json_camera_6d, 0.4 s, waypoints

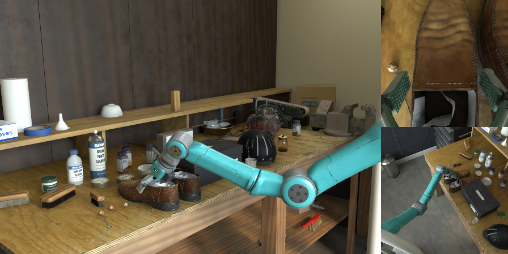R -146 214 1423, -48 67 57, 66 -15 73, 93. Camera 534, -2 -98 -19
{"arm": {"position": [-0.146, 0.214, 1.423], "rotation": [-0.579, -0.726, 0.371, 0.662, -0.154, 0.733], "gripper": 0.093}}

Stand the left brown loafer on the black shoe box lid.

{"arm": {"position": [-0.146, 0.217, 1.424], "rotation": [-0.578, -0.727, 0.370, 0.661, -0.153, 0.734], "gripper": 0.053}}
